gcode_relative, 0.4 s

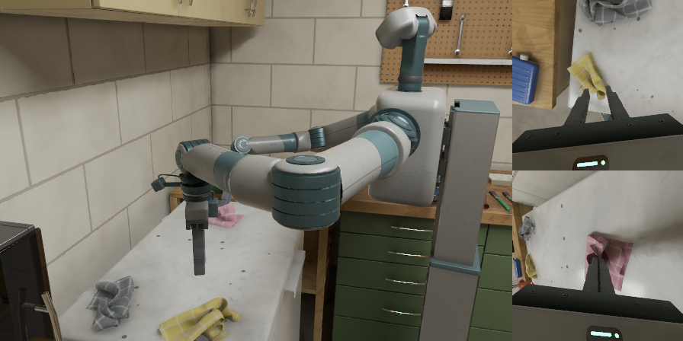R 674 -62 41, 0 61 -79, 0 -79 -61, 3. L 432 501 161, 0 0 -100, 50 -87 0, 39. Base. Camera -35 1243 665, 38 -87 -30, -91 -40 1

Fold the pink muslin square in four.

T1 G91 G1 X-0.8 Y-7.0 Z-6.8 A5.4 B-0.4 C-0.2 S3.3
